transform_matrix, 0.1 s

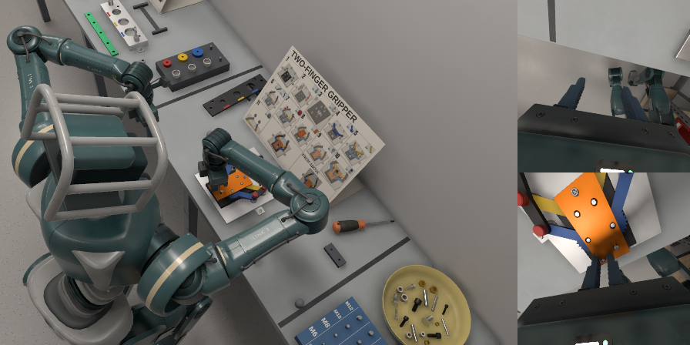R 353 -31 850, 0 1 -100, -54 -84 0, 14. L 326 225 906, 0 0 -100, -26 -97 0, 65. Base. Camera -166 -463 1995, 47 27 -84, 65 -75 13
right matrix: 0.841 -0.540 -0.001 0.353 -0.540 -0.841 0.006 -0.031 -0.005 -0.005 -1.000 0.850; gripper: 0.014
left matrix: 0.966 -0.259 0.001 0.326 -0.259 -0.966 -0.001 0.225 0.001 0.001 -1.000 0.906; gripper: 0.065
base: 0.000 0.000 0.000

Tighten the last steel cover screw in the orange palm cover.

right matrix: 0.998 -0.065 -0.004 0.353 -0.065 -0.998 0.005 -0.031 -0.005 -0.005 -1.000 0.850
left matrix: 0.966 -0.259 0.000 0.325 -0.259 -0.966 -0.001 0.225 0.001 0.001 -1.000 0.906
